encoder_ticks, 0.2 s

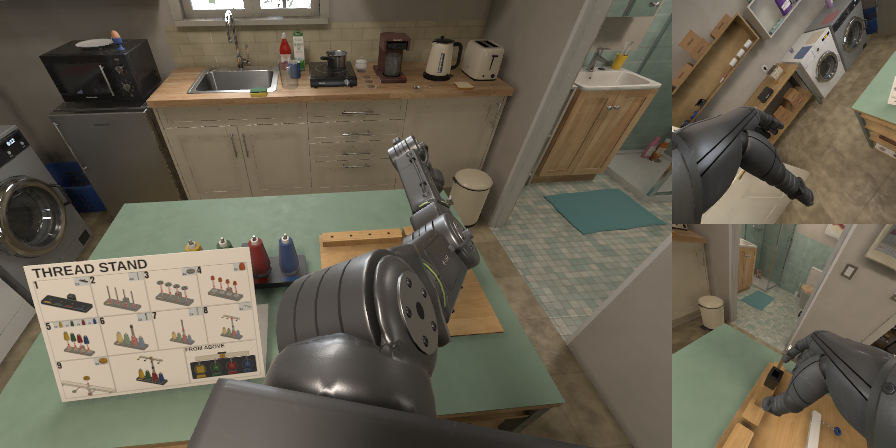R joints -37 47 79 56 8 -76 97, -51 -843 198, 11 -33 -94, -95 -31 -1, 36, tips 12 6 105, 13 73 106, 5 37 62, -8 34 56, -18 33 50. L joints -20 137 54 114 108 -70 61, 446 157 581, 0 0 -100, -100 0 0, 81, tips 13 10 103, 18 -89 104, 3 -90 105, -11 -90 102, -24 -88 86. Torso joints 931. Base. Head -80 42. Camera 65 -85 728, 13 -73 -67, -98 -17 0
1627,2584,2950,2688,2137,1189,3153,36,12,6,105,13,73,106,5,37,62,-8,34,56,-18,33,50,1826,3612,2664,3347,3279,1248,2740,81,13,10,103,18,-89,104,3,-90,105,-11,-90,102,-24,-88,86,931,0,0,2048,1137,2527

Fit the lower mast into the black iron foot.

1633,2613,2950,2624,2124,1198,3168,36,12,6,105,13,73,106,5,36,62,-8,34,56,-18,33,50,1826,3611,2664,3347,3279,1247,2739,81,13,10,103,18,-89,104,3,-90,105,-11,-90,102,-24,-88,86,931,0,0,2048,1138,2527
